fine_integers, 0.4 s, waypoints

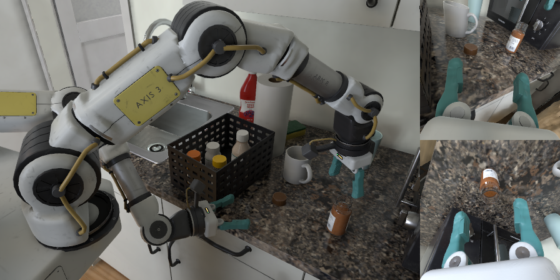R 416 -581 161, 9 -10 -99, 75 66 0, 62. L 330 -365 63, 70 -71 -9, -71 -70 0, 72. Camera -176 -520 600, 77 34 -54, 40 -92 -1
41554,-58135,16139,12435,27455,-794,6218,33009,-36454,6276,18386,-7725,16863,7168

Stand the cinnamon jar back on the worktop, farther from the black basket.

done
